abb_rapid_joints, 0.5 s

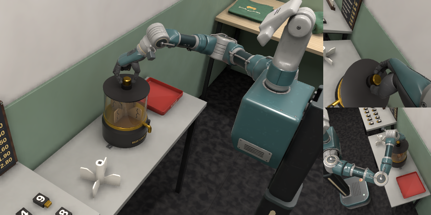R joints 76 33 -65 100 -118 77 -150, 589 -9 291, -1 0 -100, 85 52 -1, 33, tips 15 23 124, 24 71 125, 6 71 126, -9 40 64, -22 40 59. Torso joints 711. Base. Camera -39 868 1054, 36 -68 -64, -84 -53 10
MoveAbsJ [76.1,33.1,-65.2,99.7,-117.5,76.8,-149.6], vmax, fine, tool0;
g_MoveTo 33.1;
Set_thumb [14.5,22.9,124.3];
Set_index [23.7,70.7,125.4];
Set_middle [6.0,71.3,125.6];
Set_ring [-9.4,40.0,63.9];
Set_little [-21.6,39.6,58.6];
Set_torso [711.0];
Set_base [0.0,0.0,0.0];

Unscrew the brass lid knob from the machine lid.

MoveAbsJ [78.4,25.1,-69.2,100.5,-134.5,98.4,-108.3], vmax, fine, tool0;
g_MoveTo 36.8;
Set_thumb [14.5,20.9,124.3];
Set_index [23.7,72.7,125.4];
Set_middle [6.0,73.3,125.6];
Set_ring [-9.4,40.0,64.9];
Set_little [-21.5,39.7,58.8];
Set_base [0.2,0.2,0.0];
